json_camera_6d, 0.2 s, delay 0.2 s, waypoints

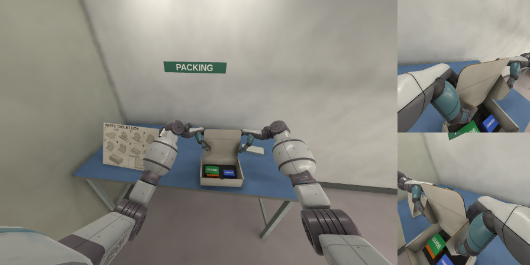R 246 89 844, -59 77 25, -36 -53 77, 60, tips 21 18 154, 30 98 154, 6 98 155. L 65 76 851, 64 75 18, -37 50 -78, 45, tips 20 -18 153, 30 -83 154, 6 -83 154. Base. Head 17 36. Camera 1552, 0 -81 -58
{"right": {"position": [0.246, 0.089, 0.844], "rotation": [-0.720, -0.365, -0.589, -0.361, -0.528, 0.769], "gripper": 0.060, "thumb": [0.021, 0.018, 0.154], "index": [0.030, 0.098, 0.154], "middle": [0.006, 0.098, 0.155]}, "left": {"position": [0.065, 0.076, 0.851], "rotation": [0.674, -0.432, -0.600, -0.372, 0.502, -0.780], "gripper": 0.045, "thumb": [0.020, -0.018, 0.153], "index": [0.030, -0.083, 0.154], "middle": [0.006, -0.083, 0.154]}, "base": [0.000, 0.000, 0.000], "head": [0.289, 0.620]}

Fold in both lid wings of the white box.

{"right": {"position": [0.247, 0.089, 0.844], "rotation": [-0.728, -0.355, -0.587, -0.366, -0.523, 0.770], "gripper": 0.059, "thumb": [0.023, 0.019, 0.153], "index": [0.030, 0.098, 0.154], "middle": [0.006, 0.098, 0.154]}, "left": {"position": [0.066, 0.075, 0.851], "rotation": [0.671, -0.441, -0.595, -0.358, 0.511, -0.782], "gripper": 0.000, "thumb": [0.024, -0.053, 0.146], "index": [0.030, -0.062, 0.148], "middle": [0.006, -0.070, 0.151]}, "base": [0.001, 0.000, 0.000], "head": [0.282, 0.622]}
